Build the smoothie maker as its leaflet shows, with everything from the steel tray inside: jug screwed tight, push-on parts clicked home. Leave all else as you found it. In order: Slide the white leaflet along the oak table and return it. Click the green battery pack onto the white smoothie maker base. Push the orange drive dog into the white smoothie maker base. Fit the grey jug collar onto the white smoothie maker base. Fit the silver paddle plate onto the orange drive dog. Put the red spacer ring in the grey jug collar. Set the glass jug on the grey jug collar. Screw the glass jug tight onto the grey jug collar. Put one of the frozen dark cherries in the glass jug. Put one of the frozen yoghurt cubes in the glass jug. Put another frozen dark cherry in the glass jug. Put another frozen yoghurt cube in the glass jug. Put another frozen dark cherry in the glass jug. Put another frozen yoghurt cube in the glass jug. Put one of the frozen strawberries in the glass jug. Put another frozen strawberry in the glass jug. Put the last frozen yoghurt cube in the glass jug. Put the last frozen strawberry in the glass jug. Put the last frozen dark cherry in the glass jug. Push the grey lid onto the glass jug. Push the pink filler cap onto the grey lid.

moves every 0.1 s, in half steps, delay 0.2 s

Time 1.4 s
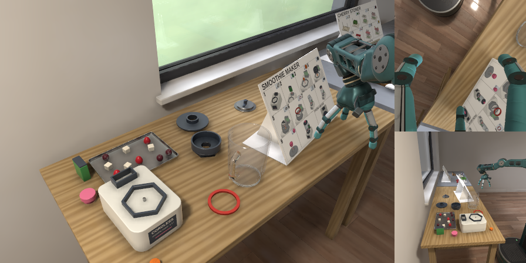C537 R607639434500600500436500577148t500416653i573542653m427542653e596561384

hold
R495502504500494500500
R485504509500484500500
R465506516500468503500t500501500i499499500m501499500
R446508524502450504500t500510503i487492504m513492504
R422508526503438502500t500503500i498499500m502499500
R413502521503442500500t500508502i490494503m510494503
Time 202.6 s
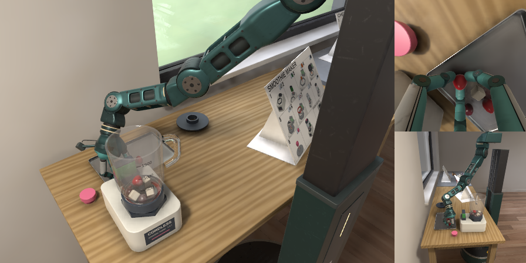C537 R430680437500600500544500590022t500481651i516509651m482510651e498598442

R510388470498500499500
R513378460
R514374455
R517374452498500499500
R518372451496502499500
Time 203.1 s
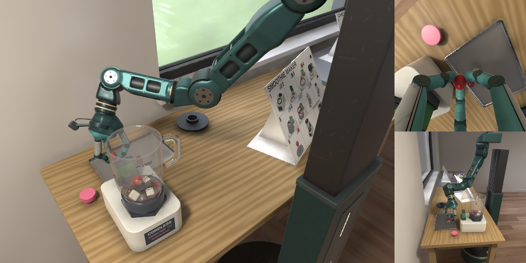C537 R432655432499600500544501590022t500481651i516509651m482510651e505604438

R522374449494502501500
R524376446492502501500
R527378442489502504500m510493496
R536390434482500507500m510493496
R549406427478498508500i491494496m510493495
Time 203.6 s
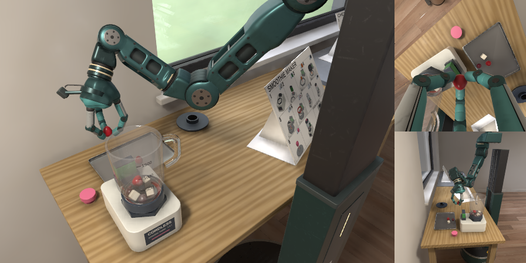C537 R437622419497600496546505589022t500481651i516509651m482510651e502602434

R565436416471492511500m510493495
R577470408466488514500m510493495
R572502420466490514500i491494495m509493495
R555526442470492512500i492495495m509493495
R530540468479494507500t500503499i496497498m504496498
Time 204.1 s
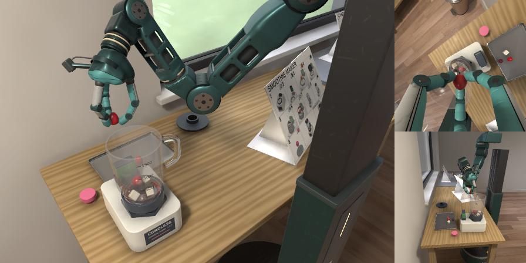C537 R451602398488596475540527587022t500481651i516509652m482510652e504604429

R510544487t500499500i500500501m500500501
R498534499i501500500m499500500
Rt500498500i501501500m499501500
Ri502501499m498501499
Rt500497500i503502500m497502500
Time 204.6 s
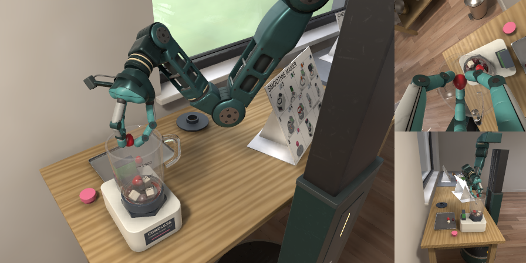C537 R458611390484591461535542584025t500480652i517510652m481511653e519614429

Rt500497500i503502500m497502500
Rt500496500i504502500
Ri504502500
Rt500497501i503502501
Rm499501501
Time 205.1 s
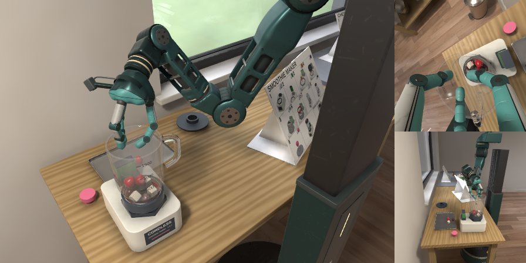C537 R458611390484591461535542584032t500476652i520512652m478513652e519614429

R500500500
R500496500m499501500
R500482500
R498466506
R491458518504504495500
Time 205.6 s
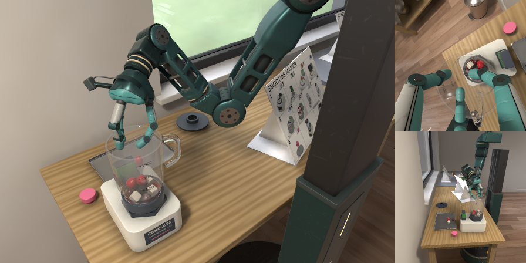C537 R458610390484591461535542584038t500473653i524514653m476514653e519614429

R484458541510508490500
R472474575518516483500
R463498600522524479500t500496500i503502500m497502500
R460530608522530479500
R463558603520532480500i503502500
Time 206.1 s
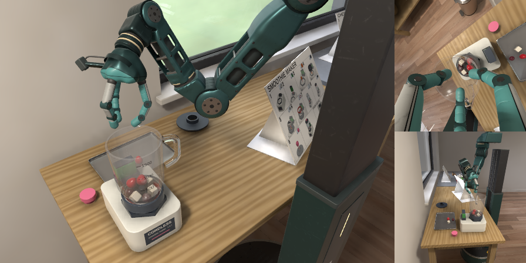C537 R454602401489595470545531584038t500473653i524514653m476514652e508607431

R469588585519534485500
R473608568519536489500
R476618557515534494500
R477620556512534494500
R477624556511534496500
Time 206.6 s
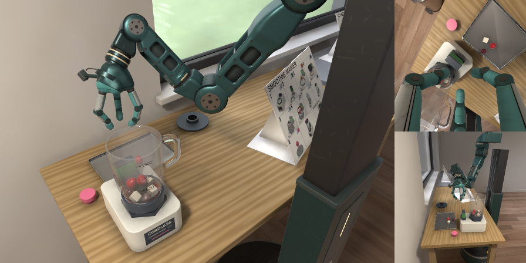C537 R445622425498599488572510569046t500469653i527516653m473515652e509607437

R478626554510534497500
R480626552508534499500
R482622549507534501500
R483614545509530502500
R486598537509526502500
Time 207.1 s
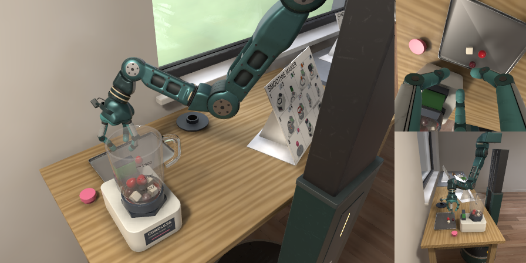C537 R440654439501600496590501544046t500469653i527516653m473516652e518613438

R489570527506518502500
R495542516503512502500
R498518509
hold
hold
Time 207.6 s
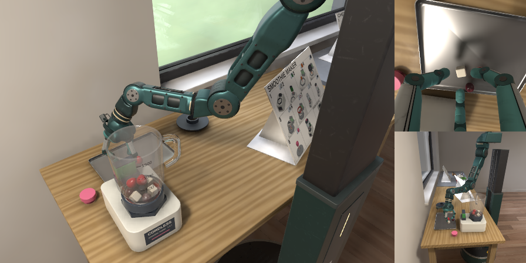C537 R437673447501600500596499528046t500469653i527516653m473516652e518613439

R501514498
R501528498
R501538498
R501538498499500502500t500503500i497498500m502499500
R500528500t500509500i492496500m507496500
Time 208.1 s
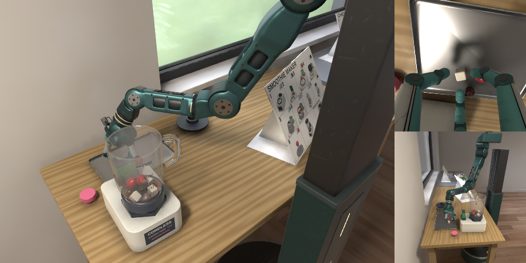C537 R437677447500600500596500528046t500469653i527516653m473516652e518613439

R502516501t500513500i489494500m510494500
R500506500t500513500i489494500m510494500
R501506498t500506500i495497500m506497500
Rt500501499i499499499m501499499
R501506498t500505497i494497497m506497497
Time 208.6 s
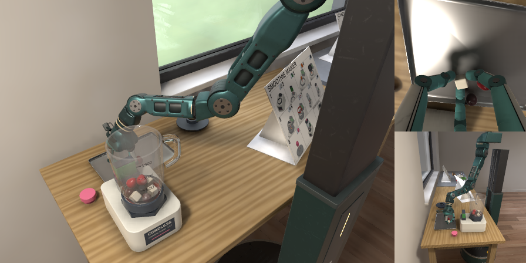C537 R437682447499600500596501527024t500481653i518510653m481511653e518613439

Rt500509496i489494495m510494495
Rt500511495i487492494m513493494
hold
hold
R503492500
R501478498
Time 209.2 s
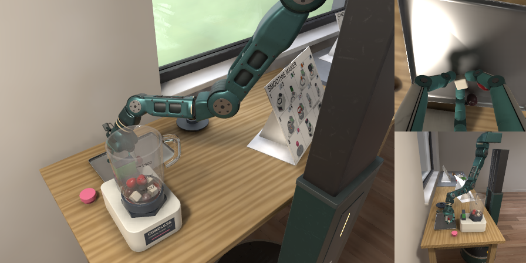C537 R437682447499600500596501528022t500482652i516509652m482510652e518613439

R500452497500498500500
R503426490500494500500
R504402475500486500500
R507386462501480498500
R508380451500476497500
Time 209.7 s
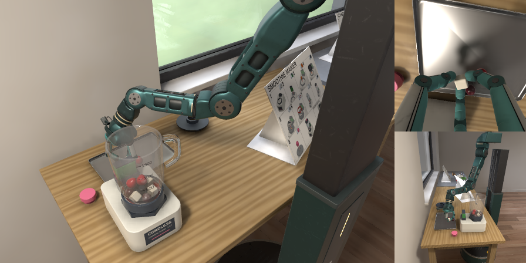C537 R437673446499600500596501529022t500482652i516509652m482510652e520614438

R510380445498472499500
R511380443498470499500
R513380441497470500500
R514382440496470502500
R515382438493468502500
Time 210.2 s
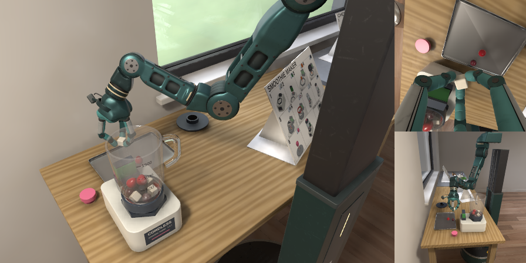C537 R440645435499600500588501547022t500482652i516509652m482510652e516612435

R517384435492468504500
R521388430488466506500
R530404419483464509500
R540426409478462516500
R554458400473460519500
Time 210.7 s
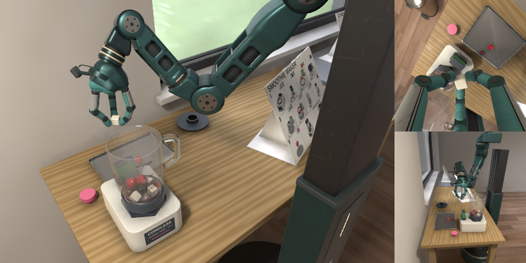C537 R444612417495600493569509572022t500482652i516509652m482510652e505605432

R560488400467460520500
R548516421469470517500
R532534449475480513500t500507497i491495496m509494496
R516542477484490508500t500503499i497498499m503498499
R503540492t500499500i501500500m499500500
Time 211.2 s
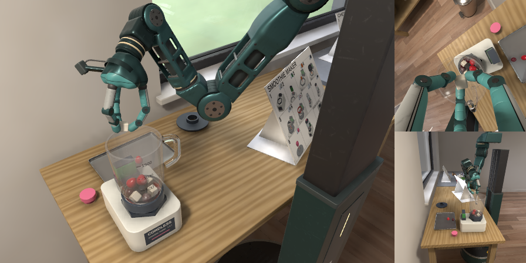C537 R456603393485593468540536585022t500482652i516509652m482510652e511609428

R498526499t500499500i501501500m499501500
Rt500498500i502501500m498501500
Rt500498500m498501500
Rt500494500i505503500m495503500
Rt500494500
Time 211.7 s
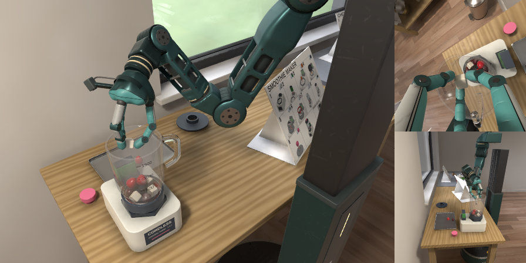C537 R458611390483590461535543583026t500480653i518510653m481511653e520614429

Rm497501500
hold
hold
R500484500
R500468503501500498500
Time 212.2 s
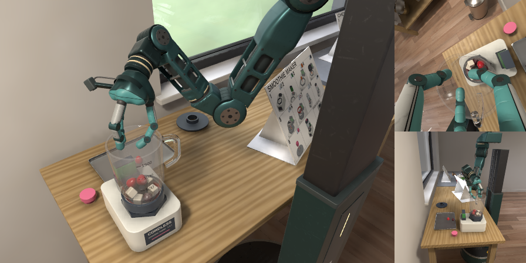C537 R458611390483590461535543583037t500473653i523513653m476514653e520614429

R495458516505502496500
R490458535508506493500
R483470571513512487500
R477492601516518482500t500498500i502501500m498501500
R474524612519522482500t500496500i504502500m497502500
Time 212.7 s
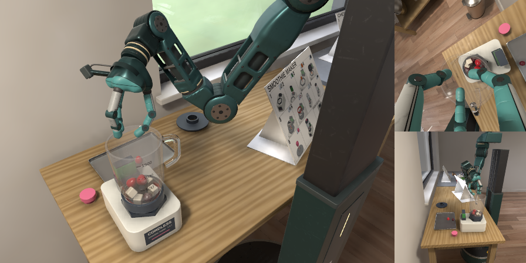C537 R457603393485592464537539584038t500473653i523513653m476514653e512610430

R476556606521522483500
R481584594518522486500
R483600578517522491500
R486612570516522492500
R486614567515520494500
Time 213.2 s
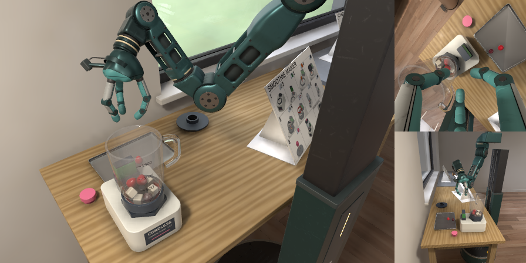C537 R452610418494598479555521581044t500469653i526515653m474515653e509608438

R487616566514520495500
R487618566512520497500
R488620564510520497500
R489618563510520497500
R490610558508518499500
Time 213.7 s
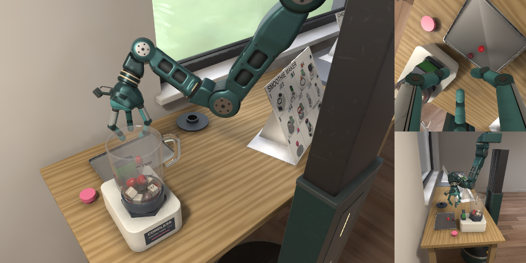C537 R448642438499600493572506569046t500469653i527516653m473515653e520613440

R491598551507516501500
R493572538506512502500
R496544522506508502500
R497522510
R500508503502502501500
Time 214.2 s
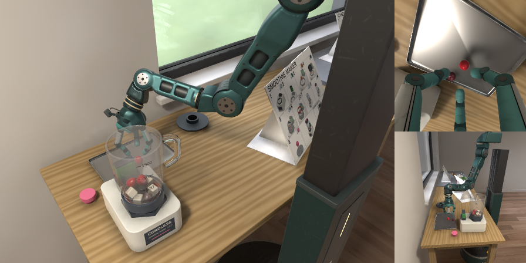C537 R446668453501600498582500558046t500469653i527516653m473515653e522614442

R500500500
hold
hold
hold
R500512503
R498524506
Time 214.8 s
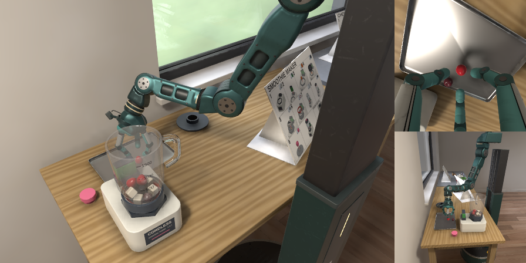C537 R446671454500600500583500556046t500469653i527516653m473515653e523615442

R499532504
R499532502
R502534501
R500532500t500504500i497498500m503498500
R500522500t500509500i492496500m508496500
